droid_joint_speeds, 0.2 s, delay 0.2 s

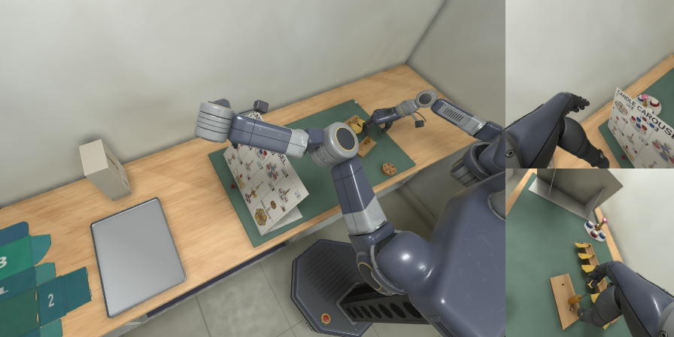R joints 90 77 -92 94 104 -62 -50, 428 -365 108, 0 0 -100, 68 73 0, 46, tips 15 16 124, 24 77 125, 7 77 125, -10 40 66, -21 40 59. L joints -8 111 75 59 -55 -107 -57, 601 289 418, 2 -23 -97, -93 35 -10, 96, tips 15 12 123, 21 -106 124, 4 -106 125, -13 -107 122, -28 -104 102. Torso joints 567. Base. Camera 198 537 981, 39 -33 -86, -60 -80 4

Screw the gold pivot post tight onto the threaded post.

[0.00, 0.00, 0.00, 0.00, 0.00, 0.00, 0.00, 0.52, 0.000, 0.000, 0.000, 0.000, 0.000, 0.000, 0.000, 0.000, 0.000, 0.000, 0.000, 0.000, 0.000, 0.000, 0.000, 0.00, 0.00, 0.00, 0.00, 0.00, 0.00, 0.00, 0.00, 0.000, 0.000, 0.000, 0.000, 0.000, 0.000, 0.000, 0.000, 0.000, 0.000, 0.000, 0.000, 0.000, 0.000, 0.000, 0.000, 0.000, 0.000, 0.00]
